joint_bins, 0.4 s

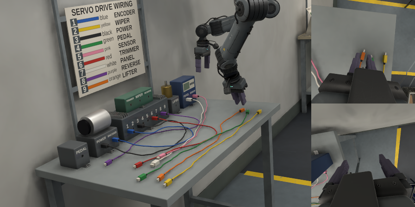R joints -39 4 -6 121 12 -76 13, 222 -238 957, 9 -2 -100, -29 -96 -1, 94. L joints -38 42 -38 106 -29 -34 -40, -13 159 872, -18 -38 -91, -91 42 0, 22. Torso joints 687. Base. Camera -197 2014 1411, 29 -92 -27, -96 -27 -11

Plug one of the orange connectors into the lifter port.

128 128 128 128 128 128 128 255 130 127 127 125 127 129 126 59 128 128 128 128
